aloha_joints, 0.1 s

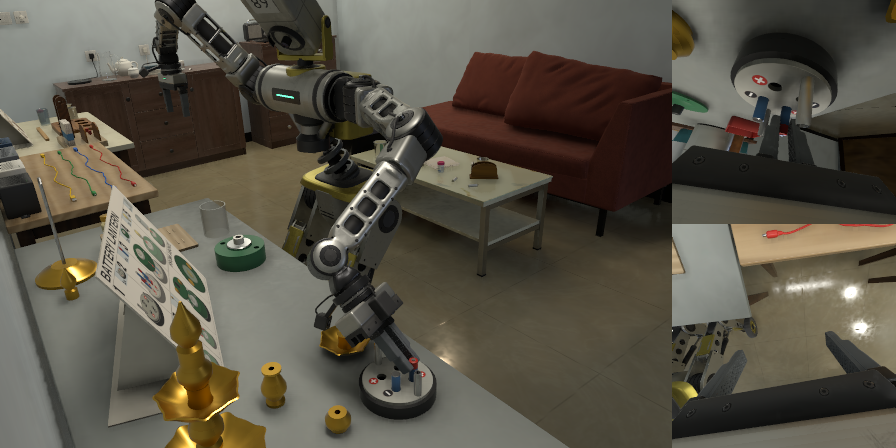R joints 142 11 94 111 42 64 72, 160 -553 275, 0 0 -100, 0 -100 0, 110. L joints 89 67 -123 69 -122 75 -59, 390 662 61, -17 68 -71, -97 -25 -1, 13. Torso joints 357. Base. Camera 904 1127 614, -58 -70 -41, -75 66 -6
[1.553, 1.176, -2.153, 1.201, -2.128, 1.318, -1.024, 0.12, 2.486, 0.187, 1.632, 1.929, 0.736, 1.109, 1.263, 1.00, 0.357, 0.000, 0.000, 0.000]

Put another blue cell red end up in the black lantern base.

[1.538, 1.167, -2.153, 1.189, -2.124, 1.306, -1.019, 0.00, 2.486, 0.187, 1.632, 1.929, 0.736, 1.109, 1.263, 1.00, 0.357, 0.000, 0.000, 0.000]
